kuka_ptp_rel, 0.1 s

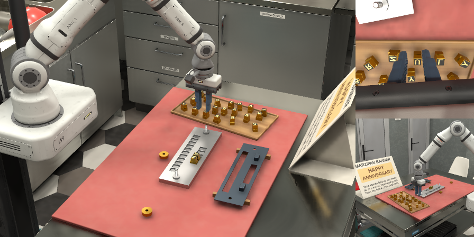R joints -36 40 102 -1 38 -50, 501 320 949, 1 -1 -100, -100 6 -1, 23. Torso joints 587. Base. Camera 1153 -1273 1982, -36 77 -53, 91 41 -2

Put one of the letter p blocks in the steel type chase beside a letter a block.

PTP_REL {A1 -2.55, A2 1.31, A3 -2.65, A4 0.07, A5 1.51, A6 3.11}
